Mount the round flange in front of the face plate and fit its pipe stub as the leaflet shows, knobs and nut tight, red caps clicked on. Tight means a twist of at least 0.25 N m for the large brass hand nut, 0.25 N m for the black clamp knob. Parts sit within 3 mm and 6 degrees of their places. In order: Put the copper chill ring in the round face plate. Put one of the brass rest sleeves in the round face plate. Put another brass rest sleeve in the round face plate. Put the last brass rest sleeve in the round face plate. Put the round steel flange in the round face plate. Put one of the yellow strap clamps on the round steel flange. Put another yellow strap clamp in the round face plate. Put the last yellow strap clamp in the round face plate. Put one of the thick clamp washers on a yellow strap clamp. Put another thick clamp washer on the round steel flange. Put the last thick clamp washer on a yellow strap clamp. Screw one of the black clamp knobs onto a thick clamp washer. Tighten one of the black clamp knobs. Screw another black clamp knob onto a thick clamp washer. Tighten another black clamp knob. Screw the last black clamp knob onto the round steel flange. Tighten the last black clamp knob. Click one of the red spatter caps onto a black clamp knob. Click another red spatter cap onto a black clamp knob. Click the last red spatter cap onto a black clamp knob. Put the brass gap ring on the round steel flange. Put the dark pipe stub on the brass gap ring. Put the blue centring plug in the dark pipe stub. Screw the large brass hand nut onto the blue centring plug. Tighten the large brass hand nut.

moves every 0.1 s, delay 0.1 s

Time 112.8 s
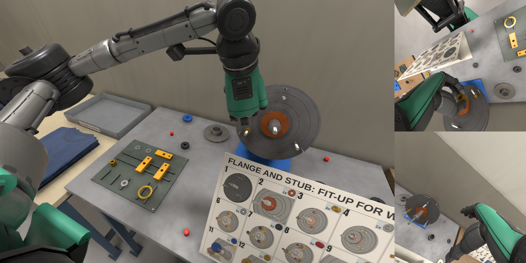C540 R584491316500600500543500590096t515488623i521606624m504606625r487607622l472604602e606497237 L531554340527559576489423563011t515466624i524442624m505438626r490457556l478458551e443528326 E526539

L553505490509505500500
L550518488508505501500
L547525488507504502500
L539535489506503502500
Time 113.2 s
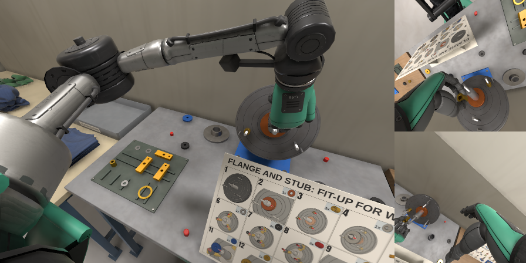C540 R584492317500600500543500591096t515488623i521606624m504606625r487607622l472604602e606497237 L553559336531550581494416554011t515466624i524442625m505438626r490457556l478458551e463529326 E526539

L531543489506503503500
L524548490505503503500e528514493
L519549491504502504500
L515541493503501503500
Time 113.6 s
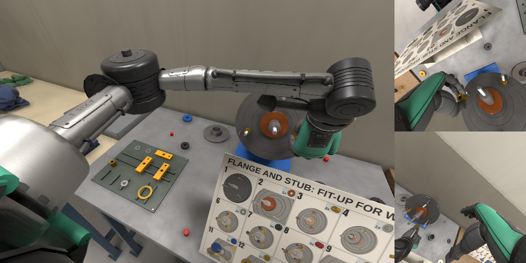C540 R584492317500600500543500590096t515488623i521606624m504606625r487607622l472604602e606497236 L566577332532545584500412547011t515466624i524442625m505438626r490457556l478458551e476534322 E526539

L511532496502501502500
L507521501m501516492
L505513503
L503505504500500500500
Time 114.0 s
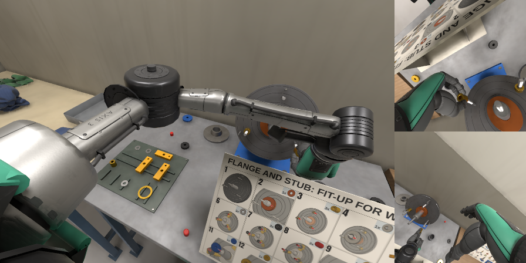C540 R584492317500600500543500591096t515488623i521606624m504606625r487607622l472604602e606497237 L571589331531543585503411545012t515466624i524442625m506438626r490457556l478458551e481539321 E526539

L501502502
hold
hold
hold
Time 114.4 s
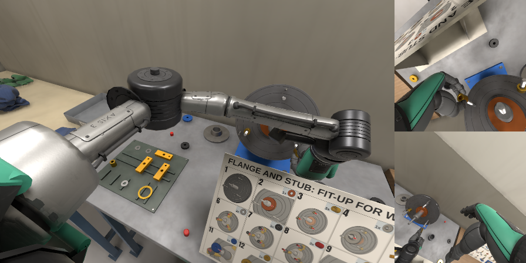C540 R584492317500600500543500591096t515488623i521606624m504606625r487607622l472604602e606497237 L572590331531543585503411545012t515466624i524442625m507437626r490457556l478458551e481539320 E526539

L500501502500502499500
L500501504500504498500
L500501504500504498500
L500501504500504498500
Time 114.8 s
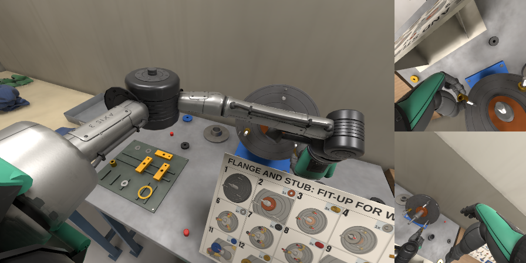C540 R584492317500600500543500591096t515488623i521606624m504606625r487607622l472604602e606497237 L572590332535543584503411545012t515466624i524442625m507437626r490457556l478458551e480539321 E526539

L500501503500504499500
L500501503500503499500
L501501503
L502502504
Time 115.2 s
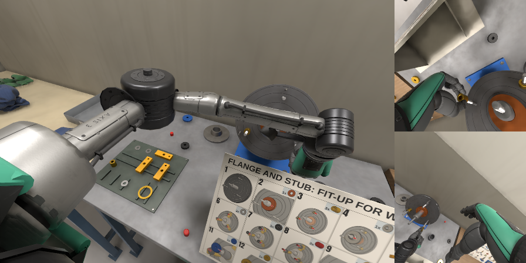C540 R584492317500600500543500591096t515488623i521606624m504606625r487607622l472604602e606497236 L572591334539542582503411545012t515466624i524442625m507437626r490457556l478458551e477540322 E526539

L503502505
L502502505
L501501503
L501500501
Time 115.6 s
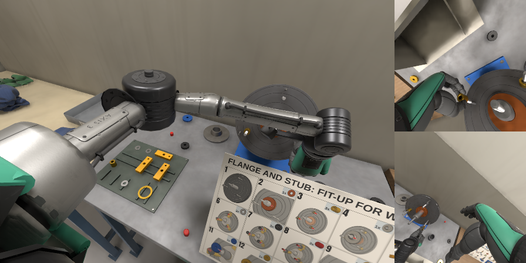C540 R584492317500600500543500591096t515488623i521606624m504606625r487607622l472604602e606497236 L573592336539542582503410544012t515466624i524442625m507437626r490457556l478458551e478540322 E526539

hold
L500500500
hold
hold
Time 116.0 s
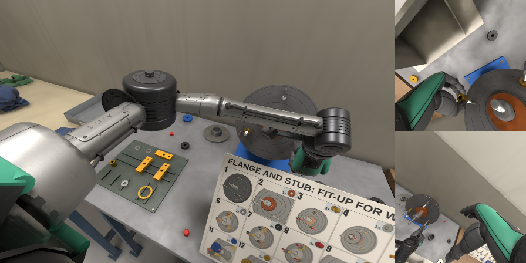C540 R584492317500600500543500591096t515488623i521606624m504606625r487607622l472604602e606497236 L573592336539542582503410544012t515466624i524442624m507437626r490457556l478458551e478541322 E526539

L502502506
L505506513
L509509519
L510511521
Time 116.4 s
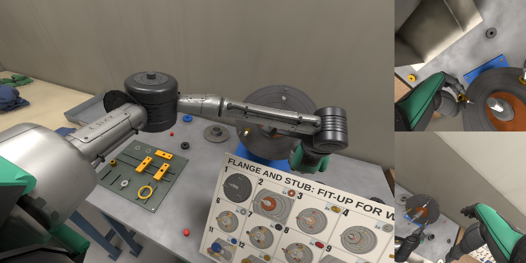C540 R584492317500600500543500591096t515488623i521606624m504606625r487607622l472604602e606497237 L575594341539542582504410544012t515466624i524442625m507437626r490457556l478458551e480542321 E526539

L510511520
L508509517
L506506513
L505505510
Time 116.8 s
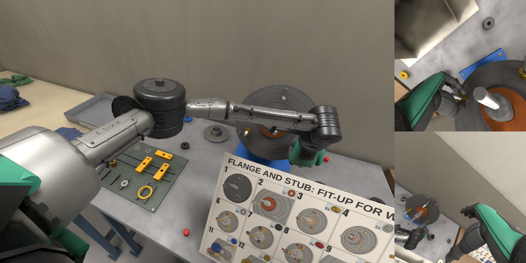C540 R584492317500600500543500591096t515488623i521606624m504606625r487607622l472604602e606497236 L579598348539542582504411544012t515467624i524442624m507438625r490457556l478458551e483544319 E526539

L504503507t503478492i497509497
L502502505
L501501503
hold
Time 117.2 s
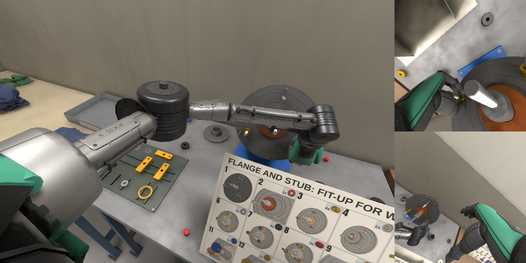C540 R584492317500600500543500591096t515488623i521606624m504606625r487607622l472604602e606497237 L580599350539542582504411545012t516467624i524442625m507438625r490457556l478458551e484545319 E526539

hold
Lt500477491
Lt500482494i499506498m499512495
Lt500494498i500502499m499504498
Lt500501500i500499500m500499500
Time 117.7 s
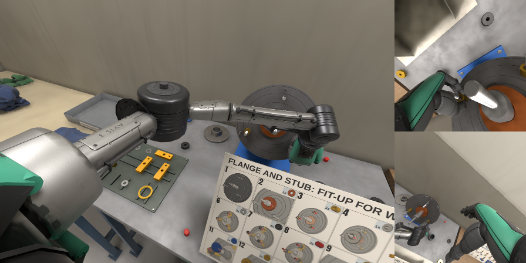C540 R584492317500600500543500591096t515488623i521606624m504606625r487607622l472604602e606497237 L580599350539542582504411544013t517468624i524442625m507438625r490457556l478458551e484545319 E526539

Lt500501500i500499500m500499500
Lt500502500i500498500m500498500
Lt500502500i500498500m500498500
Lt499506500i500493500m500495500r500501501l500501501
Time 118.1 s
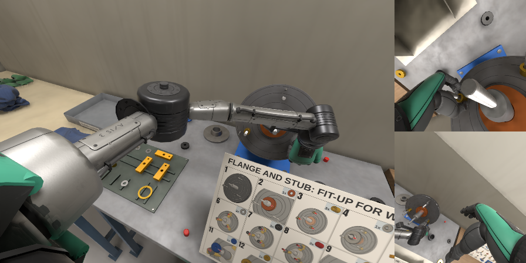C540 R584492317500600500543500591096t515488623i521606624m504606625r487607622l472604602e606497236 L580599350539542582504411544017t517470624i524440625m507436625r490457556l478458551e484545318 E526539

Lt499510500i500488500m500490500r500503503
Lt498509500i500489500r500502506l501502505
Lm500495500r500501504l500501503
Lr500500503l501501505
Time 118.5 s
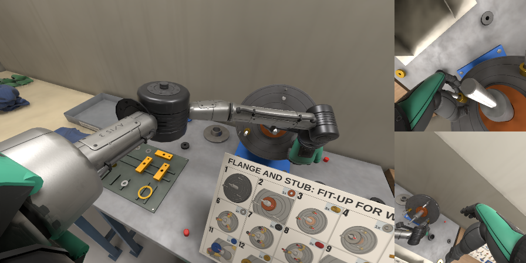C540 R584492317500600500543500591096t515488623i521606624m504606625r487607622l472604602e606497237 L580599351539542582504410544039t516480624i524427625m507426625r490460561l478460555e484545319 E526539

Lr500500502l500501504
L499499498r500500502l501501504
L493493486r500500502l500500502
L487485473r500500502e489491507
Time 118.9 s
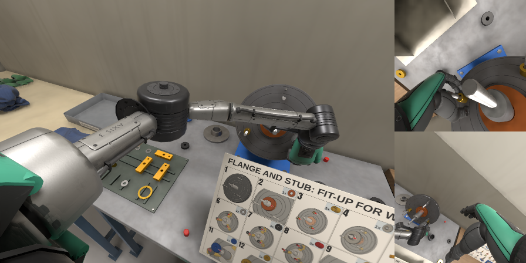C540 R584492317500600500543500591096t515488623i521606624m504606625r487607622l472604602e606497236 L579598348539542582503411545040t515481624i524426625m507426625r490460564l479461559e483544319 E526539

L482480464498497499500r500500502e486487508
L480477463495494499500
L478471468492490498500
L476466476490486498500
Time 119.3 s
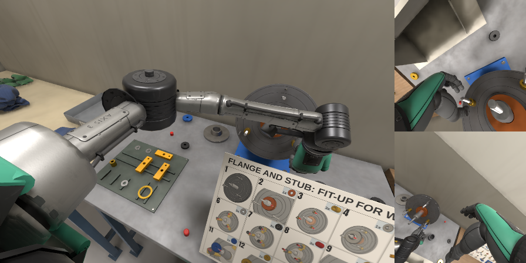C540 R584492316500600500542500591096t515488623i521606624m504606625r487607622l472604602e606497237 L571588334534546582498413550040t515481624i524426625m507425625r490460565l478461559e477539322 E526539

L474460485489485498500
L471455492490485498500
L469452498491486499500
L468453502492487499500
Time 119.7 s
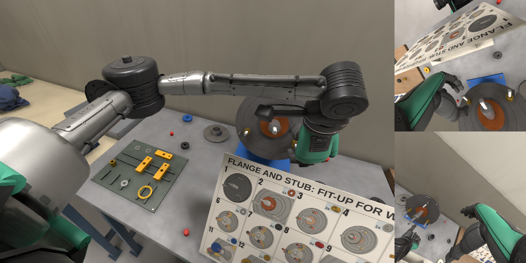C540 R584492316499600500543500591096t515488623i521606624m504606625r487607622l472604602e606497236 L559571330519557580484422560040t515481624i524426625m507425625r490460565l478461559e469533325 E526539

L464457506492488499500
L458464509492487499500e468486504
L452475512491486498500
L449485514491486498500
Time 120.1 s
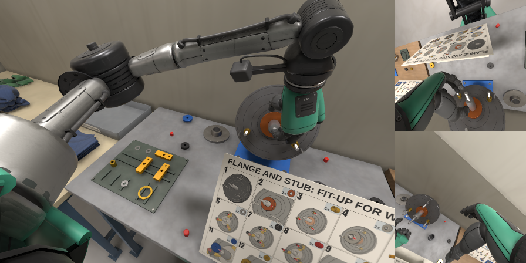C540 R584493317499600500543500590096t515488623i521606624m504606625r487607622l472604602e606498236 L542558333508566575471430565040t515481624i524426625m507425625r490460565l478461559e456530327 E526539

L446497516490486498500
L446501516490486498500
L446507516490487498500
L446511516490488498500
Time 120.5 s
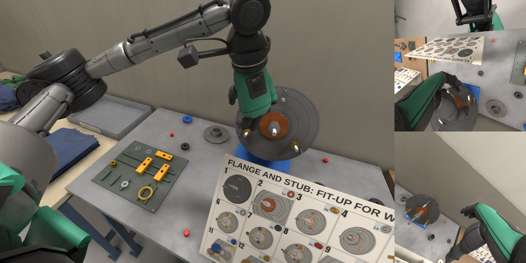C540 R584493317500600500543500591096t515488623i521606624m504606625r487607622l472604602e606498236 L519558339497575566456440567040t515481624i524426625m507425625r490460565l478461559e435534325 E526539

L447514516490488497500
L448515516491488497500
L449517516491488498500
L450519516491489498500
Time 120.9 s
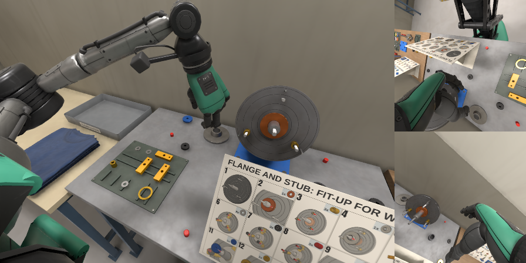C540 R584493317500600500543500591096t515488623i521606624m504606625r487607622l472604602e606498236 L497565345490584554442451565040t515481624i524426625m507425625r490460565l478461559e415538317 E526539

L451521516491489497500
L450522516491489497500
L450522516491489498500
L451522515492490498500
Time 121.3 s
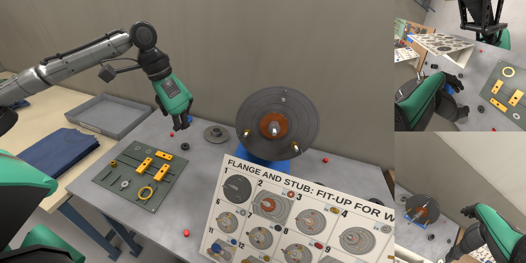C540 R584493317500600500543500591096t515488623i521606624m504606625r487607622l472604602e606498236 L476574352487590541430462561040t515481624i524426625m507425625r490460565l478461559e400539306 E526539

L451523515492490497500
L451523515491489497500
L451524514491489497500
L452525514492490497500
